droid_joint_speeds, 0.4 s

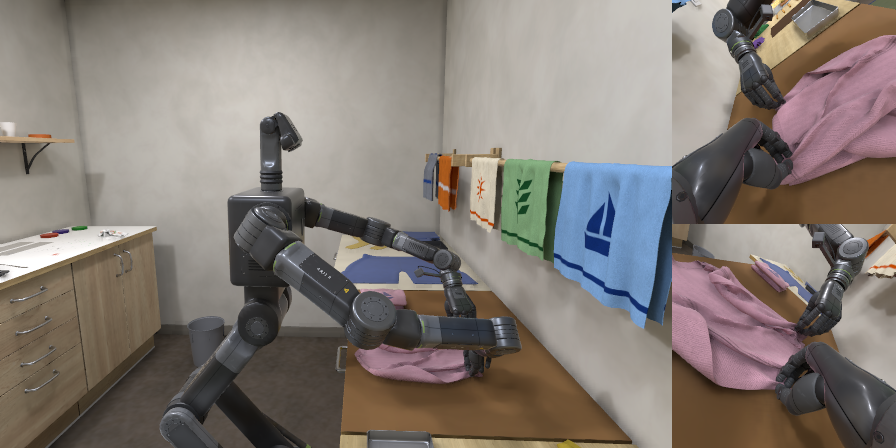R joints 56 25 -52 46 103 -77 -89, 549 -157 817, -1 21 -98, -3 98 21, 0, tips 16 43 121, 21 57 124, 4 56 124, -13 54 122, -28 56 109. L joints 72 21 -86 65 99 -50 -43, 544 18 844, 0 1 -100, -21 98 1, 0, tips 16 -43 122, 21 -57 125, 4 -56 124, -13 -53 122, -28 -55 110. Torso joints 323. Base. Camera 253 -1152 1390, -6 98 -18, 100 6 -1

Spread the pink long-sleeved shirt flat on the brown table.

[-0.01, 0.26, -0.11, 0.50, 0.03, 0.19, 0.40, 1.00, 0.000, 0.000, 0.000, 0.000, 0.000, 0.000, 0.000, 0.000, 0.000, 0.000, 0.000, 0.000, 0.000, 0.000, 0.000, 0.14, 0.13, -0.10, 0.26, -0.01, 0.07, 0.30, 1.00, -0.002, -0.003, -0.001, 0.000, 0.000, 0.000, 0.000, 0.000, 0.000, 0.000, 0.000, 0.000, 0.000, 0.002, 0.000, 0.000, 0.000, 0.000, 0.000]
